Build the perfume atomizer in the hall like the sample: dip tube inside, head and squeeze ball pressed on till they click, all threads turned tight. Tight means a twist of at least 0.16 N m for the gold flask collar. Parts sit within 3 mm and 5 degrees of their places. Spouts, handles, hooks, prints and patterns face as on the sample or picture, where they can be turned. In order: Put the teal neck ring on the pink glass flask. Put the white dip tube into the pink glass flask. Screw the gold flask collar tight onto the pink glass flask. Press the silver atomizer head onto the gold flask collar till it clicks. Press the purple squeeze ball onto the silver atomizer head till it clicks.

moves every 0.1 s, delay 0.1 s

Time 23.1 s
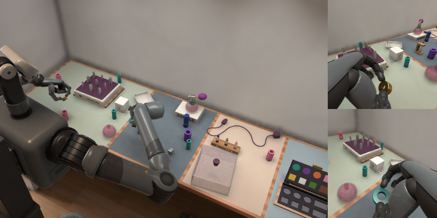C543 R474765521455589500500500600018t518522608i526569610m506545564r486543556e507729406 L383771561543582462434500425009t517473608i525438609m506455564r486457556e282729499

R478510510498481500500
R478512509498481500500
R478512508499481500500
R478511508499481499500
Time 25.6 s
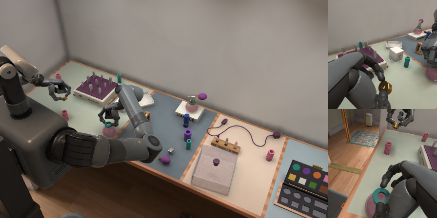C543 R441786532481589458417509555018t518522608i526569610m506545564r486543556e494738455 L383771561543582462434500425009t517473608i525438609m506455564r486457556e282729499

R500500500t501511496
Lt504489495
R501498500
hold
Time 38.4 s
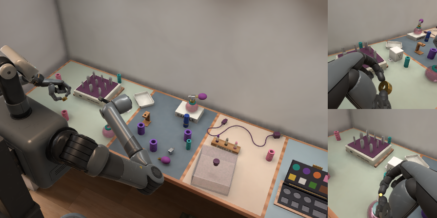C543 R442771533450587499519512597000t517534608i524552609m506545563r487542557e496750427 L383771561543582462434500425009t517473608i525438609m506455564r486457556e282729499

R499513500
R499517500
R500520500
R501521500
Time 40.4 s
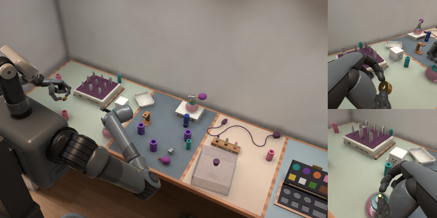C543 R442784533450586499518511598009t517527608i525560609m506544565r487542559e493753423 L383771561543582462434500425009t517473608i525438609m506455564r486457556e282729499

R509487496503503507500t500483508i501518504m500500507r500499505
R511498493505504511500t500484514i501518512m500501505r500499505
R511506491506505514500t500483513i501516515r500499504
R511511489507506515500t500482508i501517510m500500502
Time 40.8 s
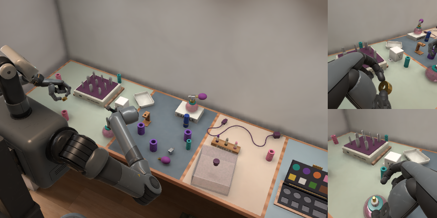C543 R446780531439579507522509597040t517507619i527584618m506544574r487541565e493752418 L383771561543582462434500425009t517473608i525438609m506455564r486457556e282729499

R511512489507506515500t500487502i501509504
R510512490507505515500t500494500i500507500
R511511490508505515500i500503500
R511510490508506514500
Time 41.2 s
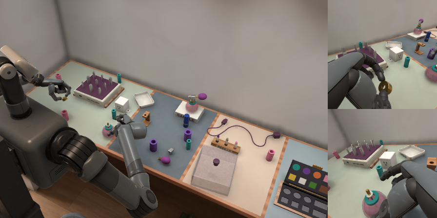C543 R450784527425563520528504596062t517492623i528598625m506544575r487540567e490754405 L383771561543582462434500425009t517473608i525438609m506455564r486457556e282729499

R510509491507505512500
R507507493505503509500e502495490
R505505496503502507500e502495494
Re501498497
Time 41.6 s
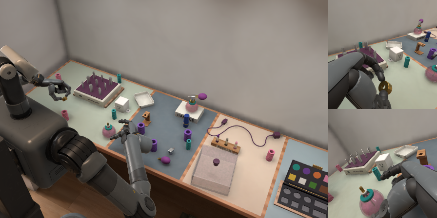C543 R454787524417547530534500594063t517492623i528599625m506544575r487540567e489753397 L383771561543582462434500425009t517473608i525438609m506455564r486457556e282729499

R501500499501501501500
hold
hold
hold
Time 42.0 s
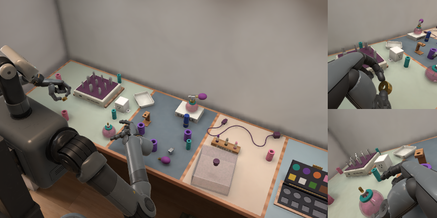C543 R454787524417545531535500594063t517492623i528599625m506544575r487540567e489752396 L383771561543582462434500425009t517473608i525438609m506455564r486457556e282729499

Ri500501500m500500504
Rt500498499i500503499m500506522
Rt500496499i501505499m500529543
Rt500495499i501505499m500552543
Ri500504499m500552526
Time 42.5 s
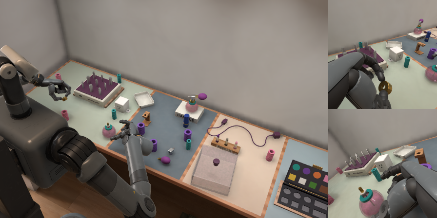C543 R454787524417545531535500594069t516491623i529603624m506550599r487540567e489752396 L383771561543582462434500425009t517473608i525438609m506455564r486457556e282729499

Rm500537507
Rm500518500
hold
R499501501t500502501i500497501m500497500
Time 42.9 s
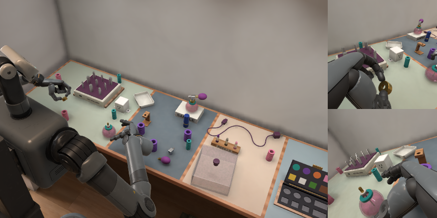C543 R454787524417545531535500594096t516488622i529606623m506604625r487540567e489752396 L383771561543582462434500425009t517473608i525438609m506455564r486457556e282729499

R493505507t500505502i500495502m500496500
R486509512
R482512513t500501501m500501500
R482513512t500505501i500496500m500497500r500500499
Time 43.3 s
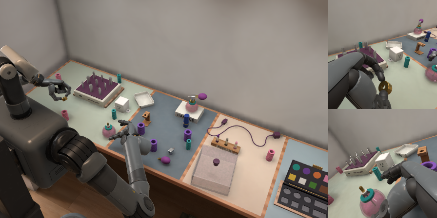C543 R451790526416545531535500594094t517492623i529602625m506603625r487540567e487755399 L383771561543582462434500425009t517473608i525438609m506455564r486457556e282729499

R485512509t500501500i500500499m500499499r500500501
R488510505t500502501m500499500r500499500
R490509503t500505501i500502499m500498500r500500498
R491509503499500500500t500509502i501500500m500496501r500500497
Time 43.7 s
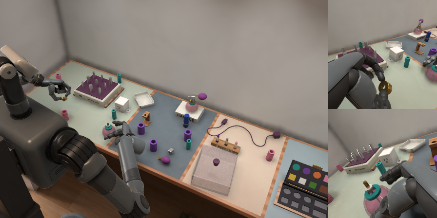C543 R445794530416545531535500594089t517494624i528596626m506601624r487540567e483760403 L383771561543582462434500425009t517473608i525438609m506455564r486457556e282729499

R494505502r500500497
Rt500506501r500500497
Ri500501499m500498500r500500497
Rt500490498i500503499m500503499r500500504
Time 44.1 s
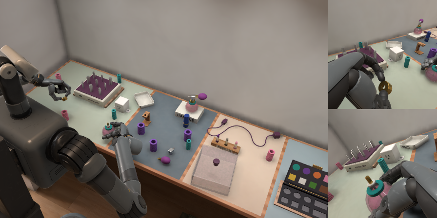C543 R442797531416546531535501594077t517503626i528594627m506597625r487540563e481761404 L383771561543582462434500425009t517473608i525438609m506455564r486457556e282729499

Rt500492498i501506498m500499499
R501501500t500497498i501505497m500496499
Rt500501499m500495500
R500501500t500502499i500502498m500495500
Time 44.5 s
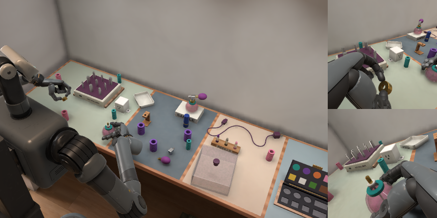C543 R442797531416546531535501594083t517497624i528596627m506596624r487540567e481761404 L383771561543582462434500425009t517473608i525438609m506455564r486457556e282729499

Rt500504499i500498499m500495500
Rt500505500i499495500m500495500
Rt500506500i499494500m500495500
Rt500506500i499494500m500495500
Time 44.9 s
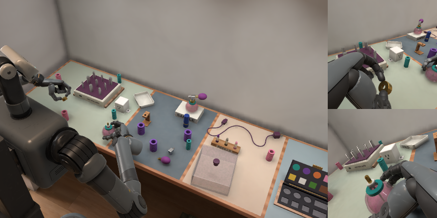C543 R442797531416546531535501594074t517502623i528594625m506590624r487540567e481761404 L383771561543582462434500425009t517473608i525438609m506455564r486457556e282729499

Rt500506500i499494500m500495500
Rt500501500i499494500m500499500
Ri499495500
Ri499495500
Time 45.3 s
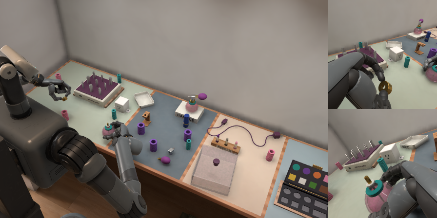C543 R442797531416546531535501594065t517505623i527587625m506587625r487540567e481761404 L383771561543582462434500425009t517473608i525438609m506455564r486457556e282729499

Rt500508500i500498500m500497500r500500499
Rt501516500i500495500m500493499r500500497 L500498500
Rt501522499i499492500m500491499 L501491500501502501500
Rm500491499r500500497 L504485500502506502500
Rt501520499i499490500m500490499r500500497 L515486500504511503500
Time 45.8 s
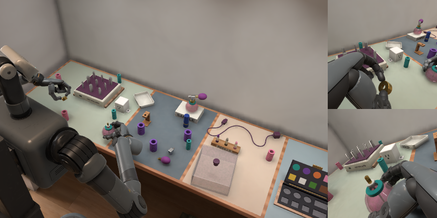C543 R442797531416546531535501594062t517507624i527585625m506586624r487540565e481761404 L383769561542582462433500426009t517473608i525438609m506455564r486457556e282728500

Rm500489499r500500497 L526493500505514505500
Rr500500497 L531500498506516505500
L531504495506516505500
Rt501520498r500500497 L531505492507516504500
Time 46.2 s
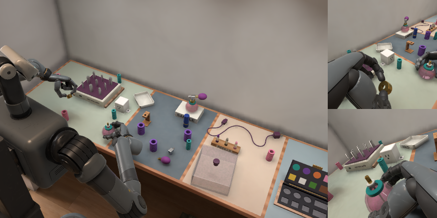C543 R442797531416546531535501594062t517507624i527585625m506586625r487540561e481761404 L392766561529587460420500440009t517473608i525438609m506455564r486457556e286725512

L531505490508516504500
L530506488507517503500
Rr500501499 L530506487507517502500
L530505486508516502500
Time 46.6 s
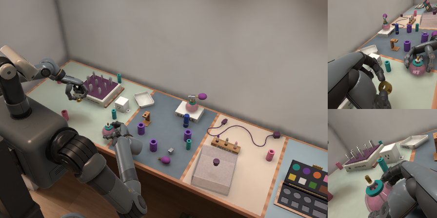C543 R442797531417546531535501594062t517508624i527585625m506586625r487540558e481761404 L405769557514592464407500462009t517473608i525438609m506455564r486457556e296726525

L529504485508516502500
Rr500501499 L528504483508516501500
L528504482508516501500
L527503482508517500500
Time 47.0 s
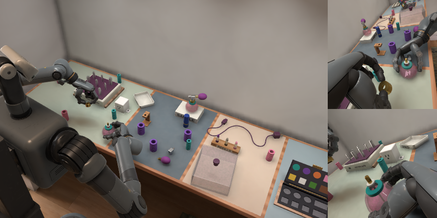C543 R442797531417546531535501594062t517508624i527585625m506586625r487541558e481761404 L417771551504596472401500486009t517473608i525438609m506455564r486457556e307731534

L527503481508517500500
L526503480508516499500
L526503480508516499500
L524504479507517498500
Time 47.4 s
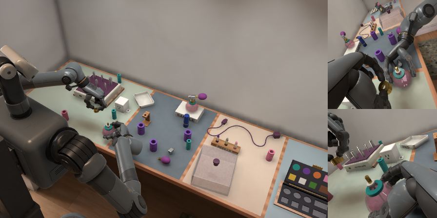C543 R442797531417546531535501594062t517508624i527585625m506586625r487542557e481761404 L429773543498599484401500511009t517473608i525438609m506455564r486457556e319735539

L523505479507517498500
L520509480507515498500
L517512483506514497500
L510513489504510497500
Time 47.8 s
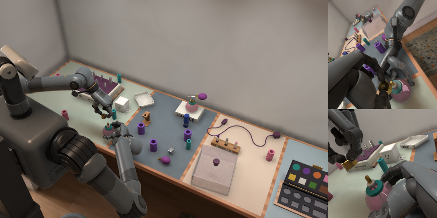C543 R442797531417546531535501594062t517508624i527585625m506586625r487542557e481761404 L438776535498600495406500535009t517473608i525438609m506455564r486457556e330739542

L504513495503506498500
hold
L500503500
L500500500500500500500
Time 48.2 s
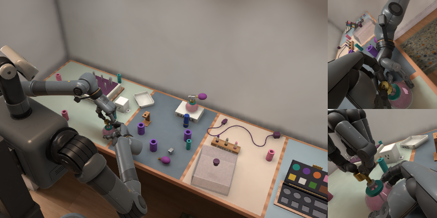C543 R442797531417546531535501594062t517508624i527585625m506586625r487542557e481761404 L441780532500600500411500545009t517473608i525438609m506455564r486457556e333741542

hold
hold
L501500500500500502500
L502500500500500504500
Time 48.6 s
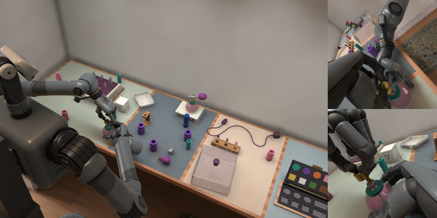C543 R442797531416546531535501594062t517508624i527585625m506586625r487542557e481761404 L441780532500600500411500545009t517473608i525438609m506455564r486457556e333741542

L503499499500500504500
L503500499500500503500
L502502499500500502500
L500504500
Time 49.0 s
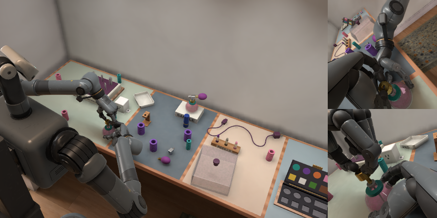C543 R442797531416546531535501594062t517508624i527585625m506586625r487542557e481761404 L442781531495600500411495545009t517473608i525438609m506455564r486457556e336740543

L500505500
L500506500
L500506500t503489495i499511495
L500505500
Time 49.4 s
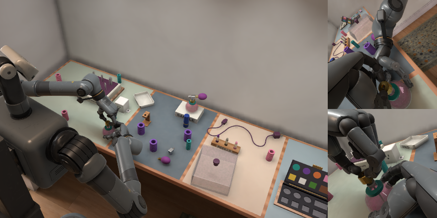C543 R442797531416546531535501594062t517508624i527585625m506586625r487542557e481761404 L442783531494600500411495545009t517473608i525438609m506455564r486457556e336741543

L500505500
L500505500
L500506500
L500506500
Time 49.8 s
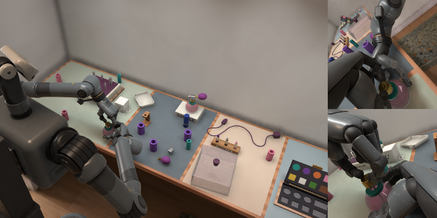C543 R442797531416546531535501594062t517508624i527585625m506586625r487542557e481761404 L442785531494600500411495545009t518473608i525438610m506455564r486457556e336741542

L500506500
L500505500
L500500500
hold
